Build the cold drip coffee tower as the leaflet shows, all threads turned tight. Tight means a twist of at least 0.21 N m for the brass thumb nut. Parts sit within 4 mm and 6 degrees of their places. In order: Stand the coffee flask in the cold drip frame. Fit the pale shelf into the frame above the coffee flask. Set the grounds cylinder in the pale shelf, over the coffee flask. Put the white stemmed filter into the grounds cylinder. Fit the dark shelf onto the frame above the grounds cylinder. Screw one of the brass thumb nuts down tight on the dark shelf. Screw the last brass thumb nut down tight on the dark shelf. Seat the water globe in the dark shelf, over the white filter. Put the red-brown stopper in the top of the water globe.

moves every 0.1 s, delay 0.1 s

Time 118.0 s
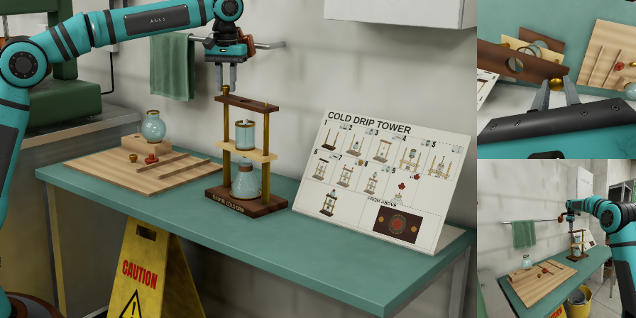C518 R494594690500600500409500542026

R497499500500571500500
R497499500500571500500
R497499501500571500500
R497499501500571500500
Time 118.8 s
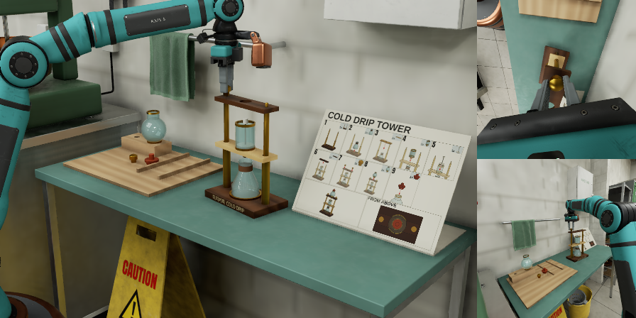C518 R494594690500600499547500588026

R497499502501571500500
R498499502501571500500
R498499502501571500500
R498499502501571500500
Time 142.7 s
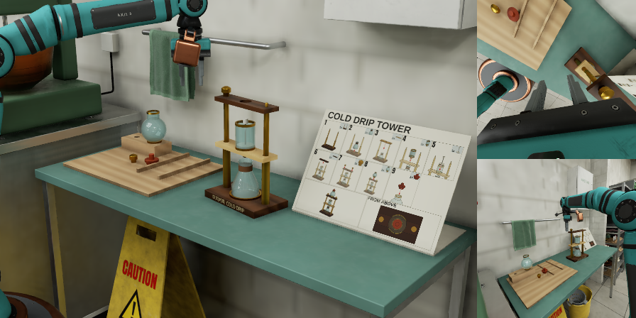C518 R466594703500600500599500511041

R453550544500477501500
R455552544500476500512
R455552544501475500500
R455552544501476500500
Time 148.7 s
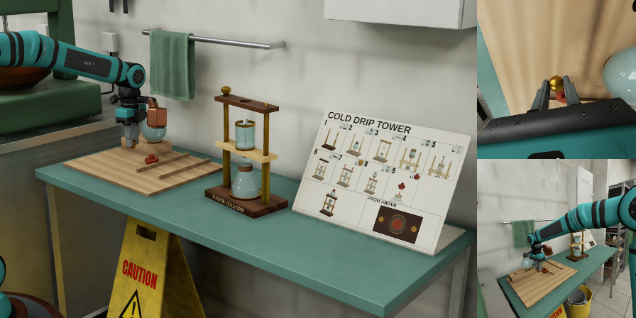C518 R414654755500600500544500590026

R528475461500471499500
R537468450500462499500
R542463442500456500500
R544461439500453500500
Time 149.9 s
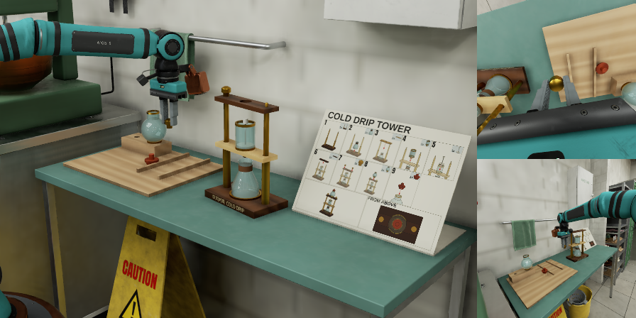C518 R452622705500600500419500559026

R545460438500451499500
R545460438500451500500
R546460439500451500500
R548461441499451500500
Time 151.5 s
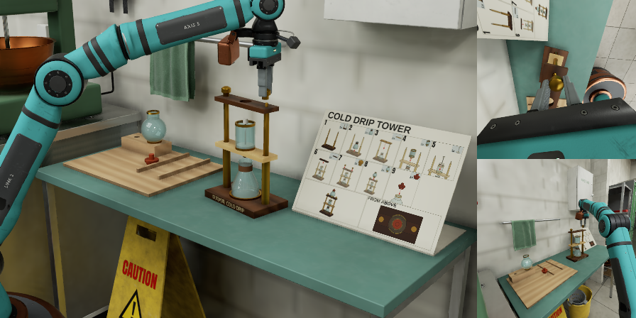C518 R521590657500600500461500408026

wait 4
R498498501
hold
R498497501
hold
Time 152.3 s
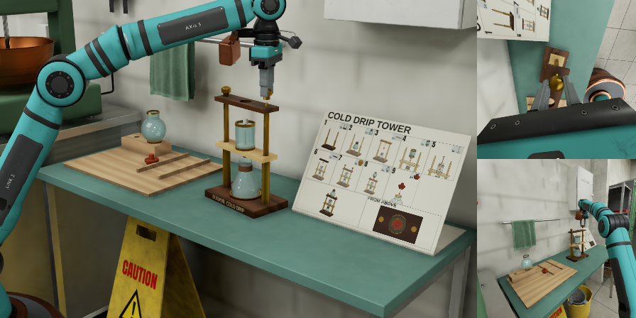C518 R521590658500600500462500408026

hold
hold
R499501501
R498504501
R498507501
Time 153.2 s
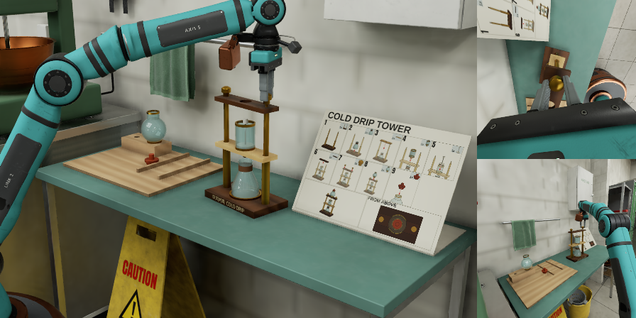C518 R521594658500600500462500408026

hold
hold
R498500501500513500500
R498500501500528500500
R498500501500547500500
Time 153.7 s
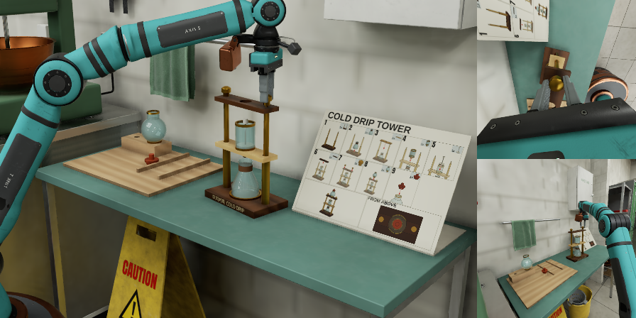C518 R521594658500600500456500410026

R498500500500559500500
R498500500500567500500
R498500500500570500500
R498500500500572500500
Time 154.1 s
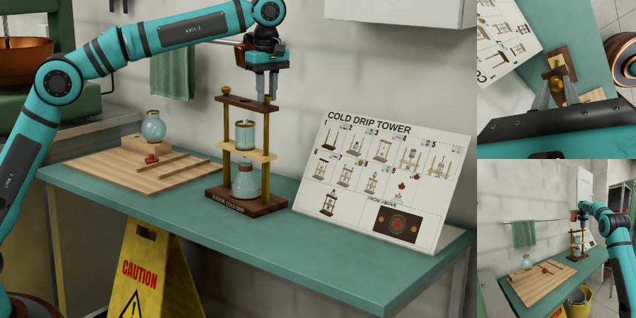C518 R521594658500600500410500456026

R498500500500572500500
R498500500500572500500
R498500500500571500500
R497500501500571500500
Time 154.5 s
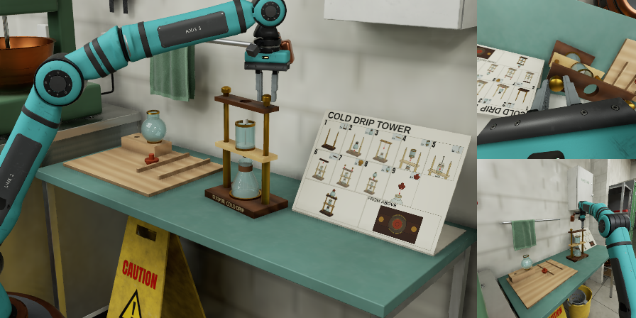C518 R521594658500600500406500535026

R497499501500571500500
R497499501500572500500
R497499501500572500500
R497499501500572500500
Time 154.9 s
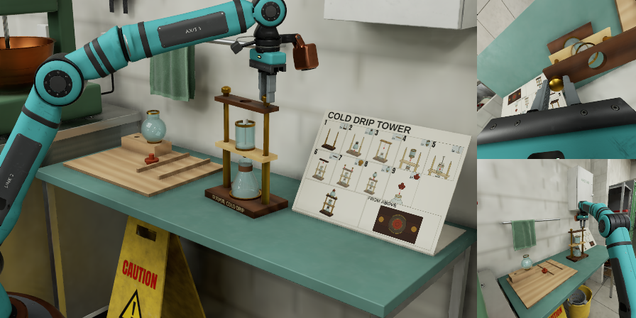C518 R521594658500600500462500592026

R497499501500571500500
R497499501500571500500
R497499501500571500500
R497499501500572500500
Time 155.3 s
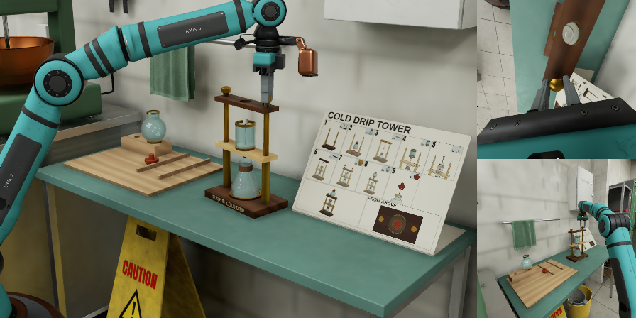C518 R521594658500600500541500591026

R497499501500572500500
R497499501500572500500
R498499501500571500500
R498499501500571500500
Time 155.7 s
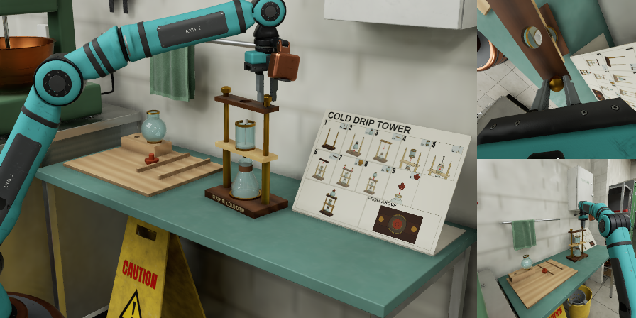C518 R521594658500600500595500533026

R498499501500571500500
R498499501501572500500
R498499501501571500500
R498499501500564500500
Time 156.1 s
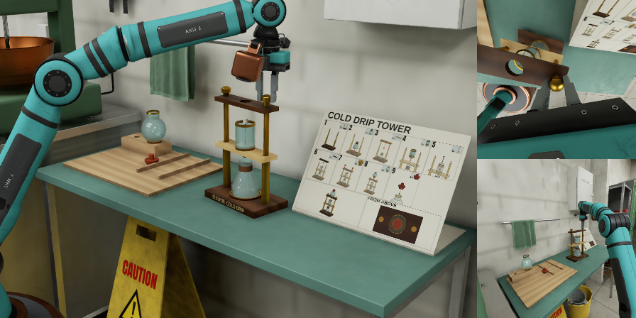C518 R521594658500600500589500454026

R498499501500554500500
R498499501500536500500
hold
R498499501500507500500
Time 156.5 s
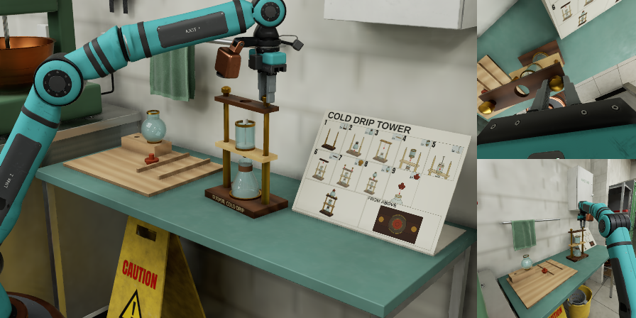C518 R521594658500600500549500413026

hold
hold
hold
R498499501500483500536
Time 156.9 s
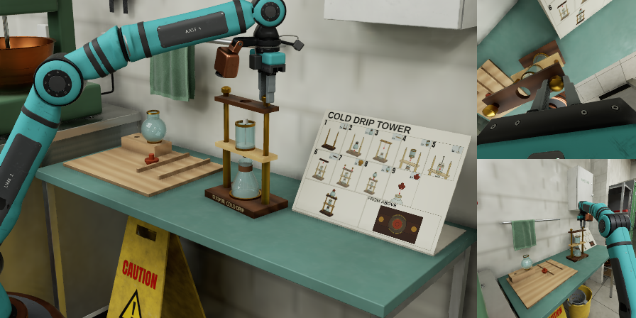C518 R521594658500600500546500411026

R498499501500465500500
R498499501500447500500
R498498500500437500500
R498498500500432500500
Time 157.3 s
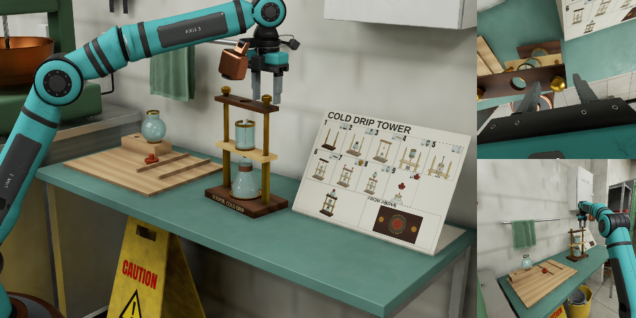C518 R521594658500600500577500436062

R499498500500430500500
R499498500500429500500
R499498500500429500500
R498498500500429499500
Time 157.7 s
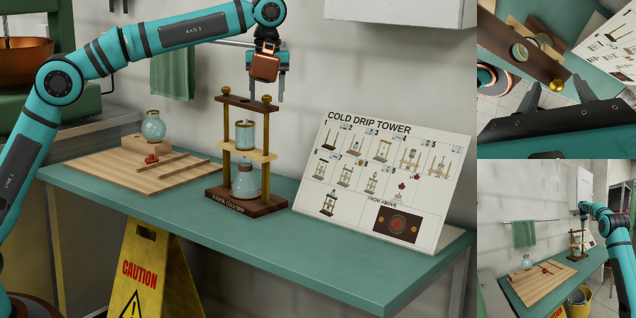C518 R521594658499600500599501511062

R498499500500430499500
R498499500501430499500
R498498500500429500500
R499498500500429500500
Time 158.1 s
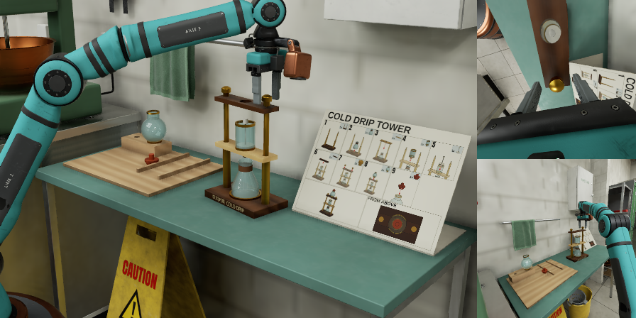C518 R521594658500600500561500579062

R498498500500429500500
R498498500500430500500
R498499500500429500500
R499498500501429500500
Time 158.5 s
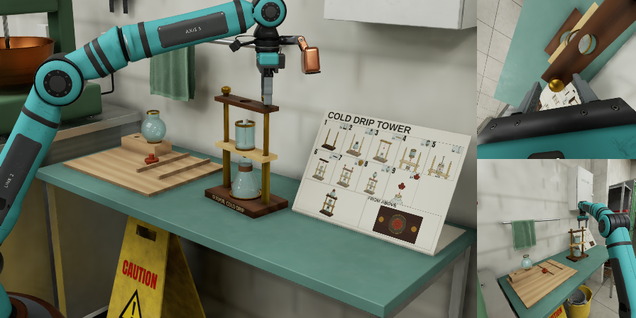C518 R521594658500600499484500599062

R499499501501429500500
R499498500501430500500
R498498500500430500500
R498498500500429500500
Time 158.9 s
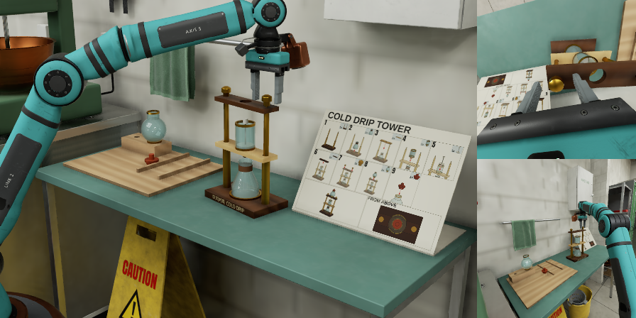C518 R521594658500600500417500556062

R498498500500429500500
R498499500500429500500
R498499500500430500500
R498499500500429500500
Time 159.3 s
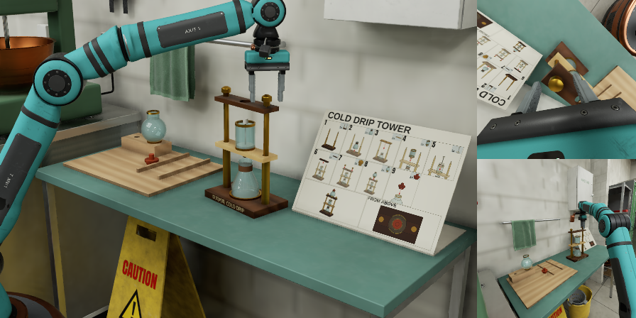C518 R521594658500600500403500477062

R499498500500431500460
R499498500500447500460
R499498500500470500460
R498499501500489500461
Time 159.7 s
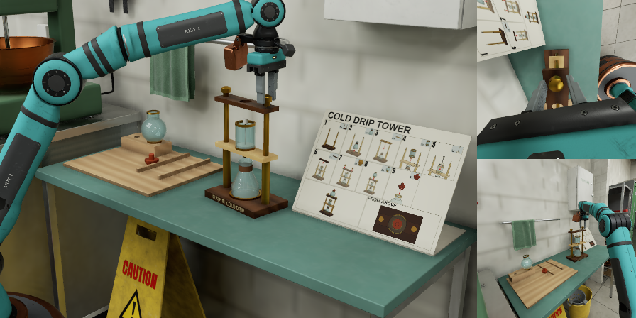C518 R521594658501600500442500419029

hold
hold
R498499500500502501500
R498499500500519501500
R498499500500541500500
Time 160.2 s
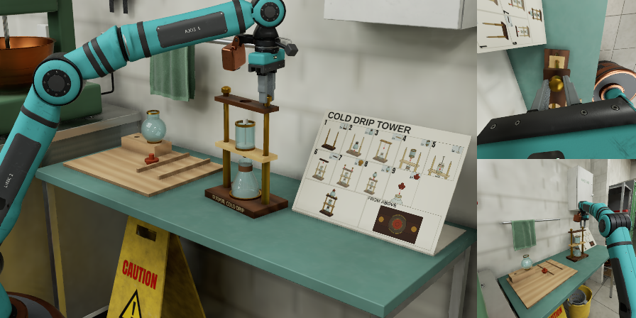C518 R521594658501600500446500416026

R498499501500559500500
R498499501500568500500
R498499501500570500500
R498499501500571500500
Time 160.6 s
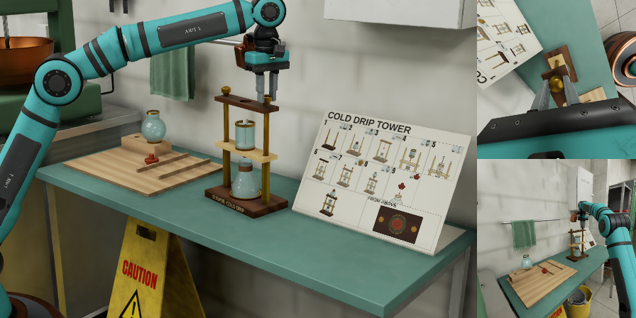C518 R521594658500600500410500456026

R497499501500571500500
R497499501500571500500
R497499501500571500500
R497499501500571500500
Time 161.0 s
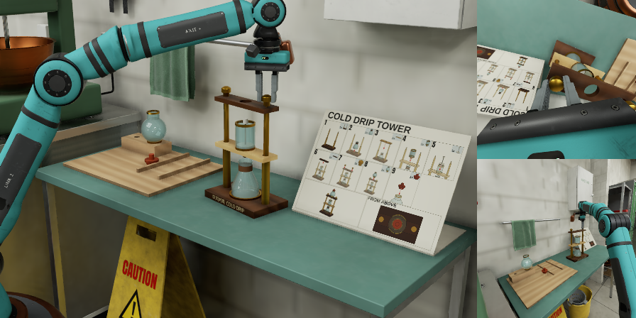C518 R521594658500600500407500536026

R497499501500571500500
R498499501500571500500
R498499501500571500500
R498499501500571500500
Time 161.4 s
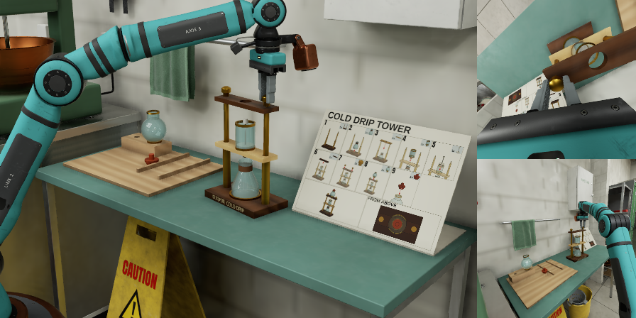C518 R521594658500600500462500592026

R498499501500571500500
R498499501500571500500
R498499501500571500500
R498499501500571500500
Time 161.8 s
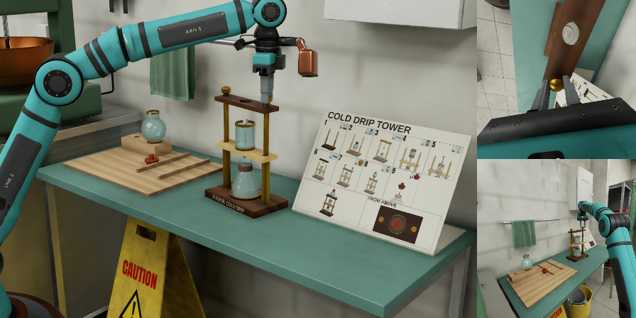C518 R521594658500600500541500591026

R498499501500571500500
R498499501500571500500
R498499501500572500500
R498499501500572500500
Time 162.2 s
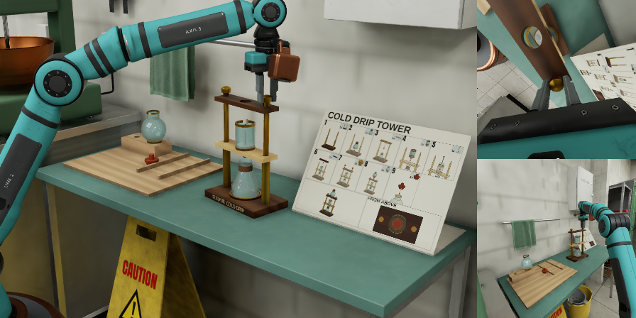C518 R521594658500600500594500533026

R498499501500571500500
R498499501500571500500
R498499501500557500500
R498499501500535500500
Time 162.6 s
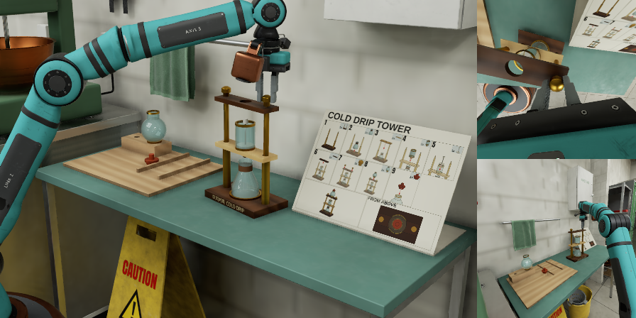C518 R521594658500600500588500453026

hold
hold
hold
hold
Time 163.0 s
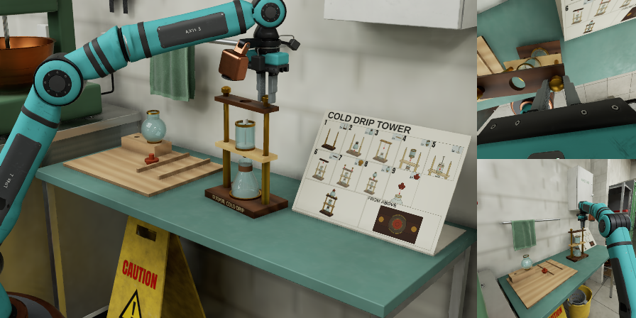C518 R521594658500600500570500429026

R498499501500483500536
R498499501500466500500
R499498501500447500500
R499498500500437500500
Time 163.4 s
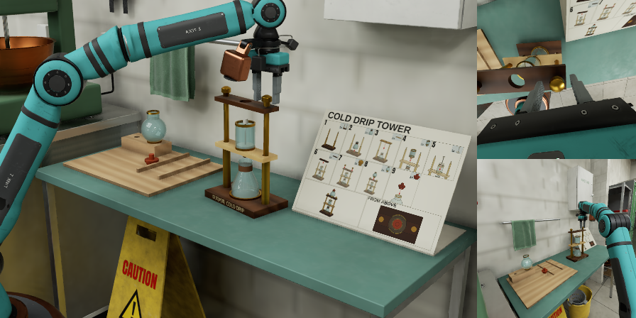C518 R521595658500600500580500440062

R499498500500432500500
R498498500500430499500
R498498500500429499500
R498498500500429499500
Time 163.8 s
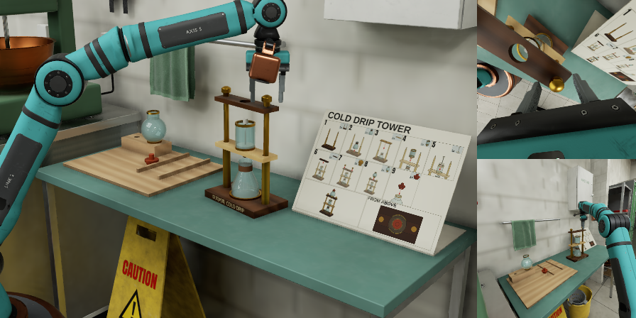C518 R521595658499600500600501510062

R498499500500429500500
R499499500500429500500
R498499500500429500500
R498498500500429499500
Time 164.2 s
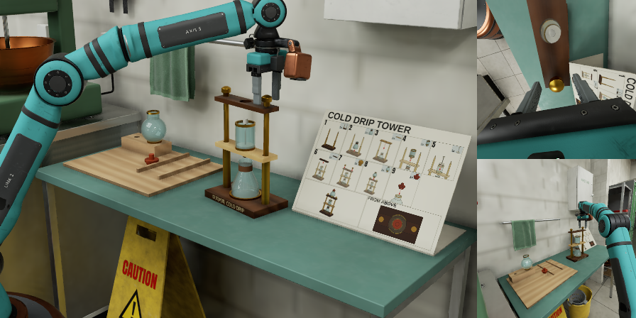C518 R521595658499600500561501579062

R498498500501430499500
R498498500501430500500
R499498500500430500500
R499499500500429500500
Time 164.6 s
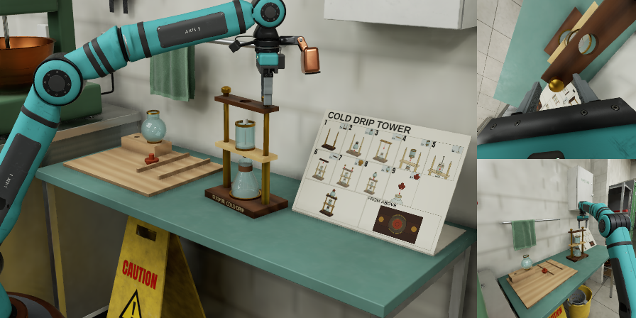C518 R521594658500600500484500599062

R498498501500429500500
R498498500500429500500
R498498500500429500500
R499498500500429500500
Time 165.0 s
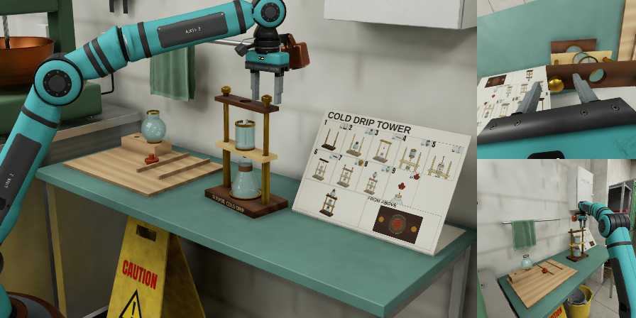C518 R521595658500600500417500556062

R499499500500429500500
R499499500500430500500
R498499500500430500500
R498498500500430501500
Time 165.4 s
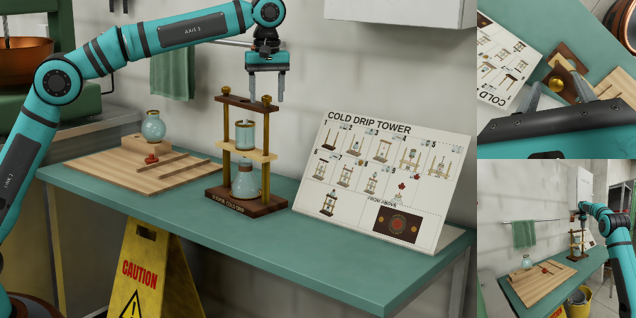C518 R521595658500600500403500478062

R498498500500429501500
R499498500500430501460
R498499500500447500460
R498498501500470500460
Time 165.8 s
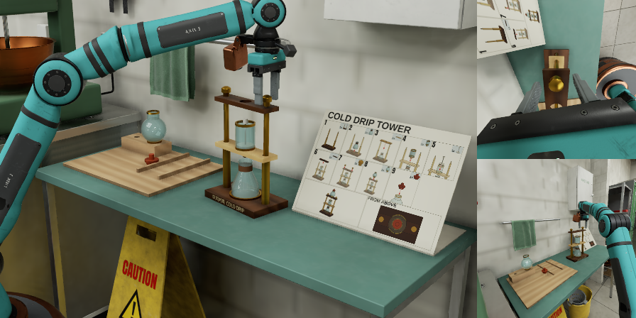C518 R521595658500600500449500414056

R498498501500489500465
R498498500500499500500
R498498500500518500500
R498498500500541500500
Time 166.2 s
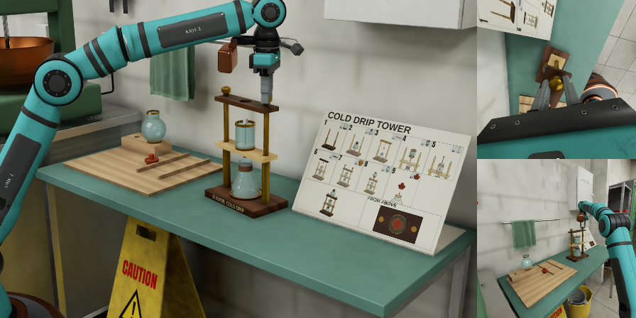C518 R521595658500600500473500404026

R498498500500560500500
R498498501500568500500
R498498501500570500500
R497498501500570500500
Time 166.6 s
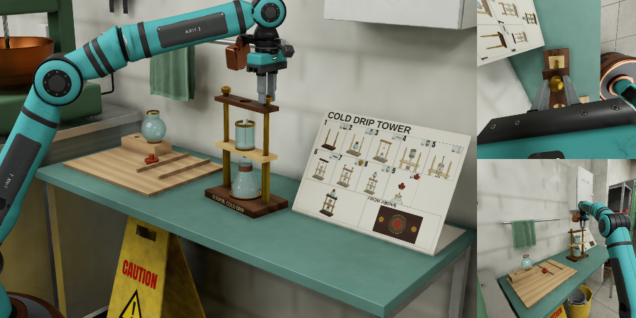C518 R521595658500600500427500432026

R497498501500571500500
R497498501500571500500
R497498501500571500500
R497498501500571500500
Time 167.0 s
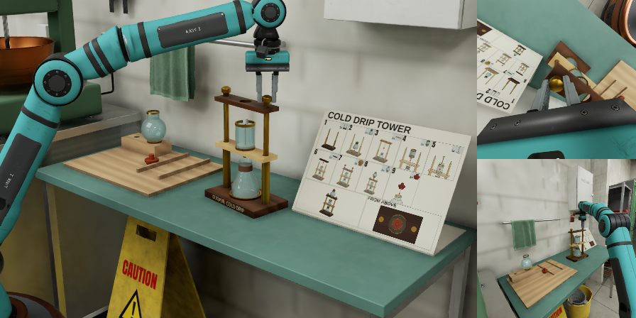C518 R521595658500600500400500507026

R497498501500571500500
R497498501500571500500
R498498501500570500500
R498498501500570500500
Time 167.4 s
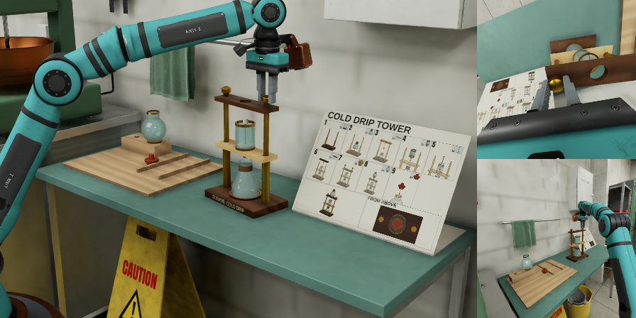C518 R521595658500600500437500577026

R498498501500571500500
R498498501500571500500
R498498501500571500500
R498498501500571500500
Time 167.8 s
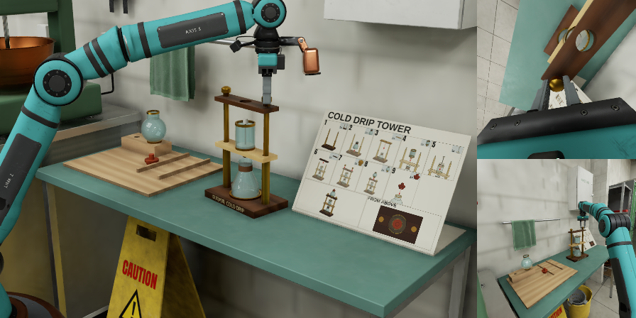C518 R521595658500600500513500599026

R498498501500571500500
R498498501500571500500
R498498501500570500500
R498498501500570500500
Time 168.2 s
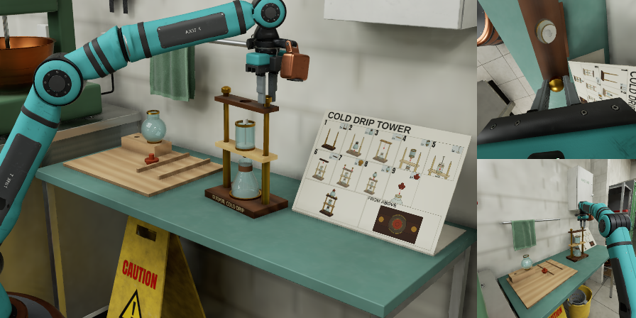C518 R521595658500600500581500559026

R498498501500571500500
R498498501500571500500
R498498501500557500500
R498498501500534500500
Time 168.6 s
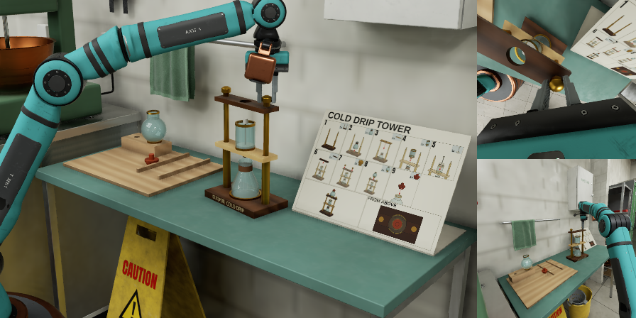C518 R521595658500600500598500481026

R498498501500514500500
hold
hold
hold
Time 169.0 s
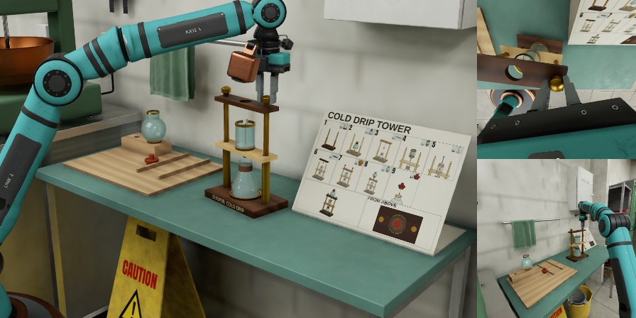C518 R521595658500600500588500453026

R498498501500487500536
R498498501500473500500
R499498500500454500500
R499499500500442500500
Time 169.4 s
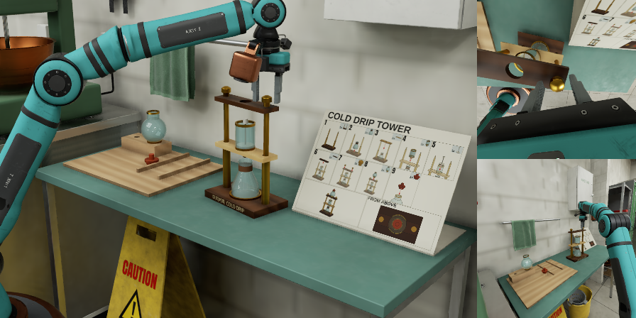C518 R521595658500600500593500463060

R499499500500433500500
R498499500500430500500
R498498500500429500500
R498498500500429500500
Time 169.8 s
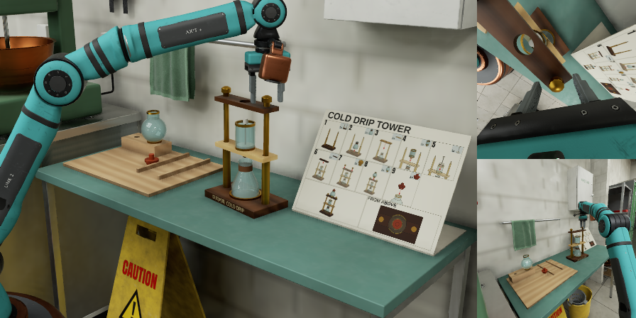C518 R521595658499600500595501532062

R498498500501429499500
R499499500501429499500
R498498500501430500500
R498498500500430500500
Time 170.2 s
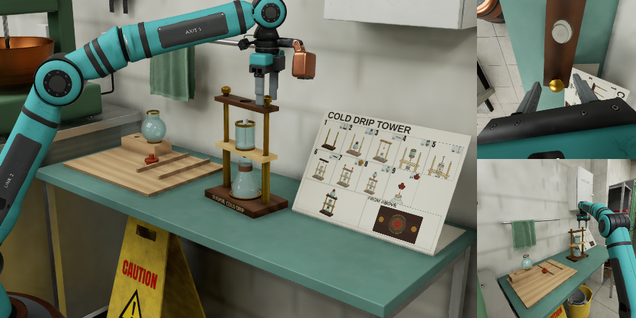C518 R521595658500600500541500591062

R498498500500430500500
R499499500500429499500
R499499500500429500500
R499499500500429500500
